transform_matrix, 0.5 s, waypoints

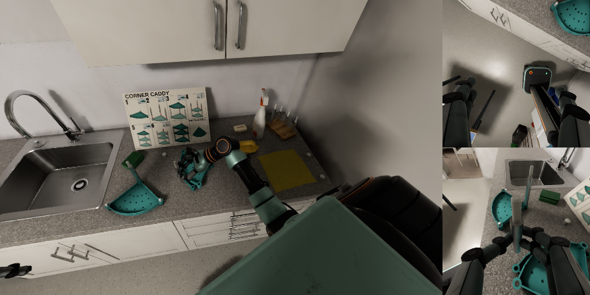R 544 -115 147, 38 69 -62, 89 -45 6, 9, tips 0 -13 144, 12 15 146, -12 12 146. L 380 352 305, 0 0 -100, 0 -100 0, 126, tips 0 75 145, 12 -74 147, -12 -74 147. Base. Head -32 48. Camera 120 -41 739, 57 -35 -74, -53 -85 0
right matrix: 0.239 0.893 0.381 0.544 0.576 -0.446 0.685 -0.115 0.782 0.055 -0.621 0.147; gripper: 0.009; thumb: 0.000 -0.013 0.144; index: 0.012 0.015 0.146; middle: -0.012 0.012 0.146
left matrix: 1.000 0.000 -0.002 0.380 0.000 -1.000 0.000 0.352 -0.002 0.000 -1.000 0.305; gripper: 0.126; thumb: 0.000 0.075 0.145; index: 0.012 -0.074 0.147; middle: -0.012 -0.074 0.147
base: 0.000 0.000 0.000
head: -0.558 0.837

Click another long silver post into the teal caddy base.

right matrix: 0.044 0.996 0.083 0.543 0.587 -0.093 0.804 -0.037 0.809 0.013 -0.588 0.146; gripper: 0.000; thumb: 0.000 0.012 0.131; index: 0.012 -0.008 0.135; middle: -0.012 -0.008 0.137
left matrix: 1.000 0.000 -0.001 0.380 0.000 -1.000 -0.001 0.352 -0.001 0.001 -1.000 0.305
head: -0.556 0.837
